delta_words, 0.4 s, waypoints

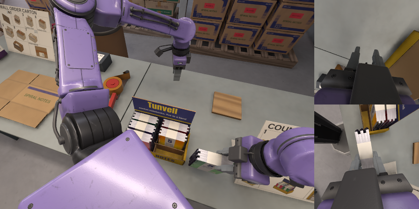R 188 444 110, -29 94 19, 28 -11 95, 34. L 89 484 508, -1 100 0, -3 0 -100, 37. Base. Head 52 55. Camera 681, 0 82 57, 100 0 0

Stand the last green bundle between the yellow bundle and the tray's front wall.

R left 128 down 4 away 58 tipaway 3 close 10 L right 0 tipaway 0 B500500500
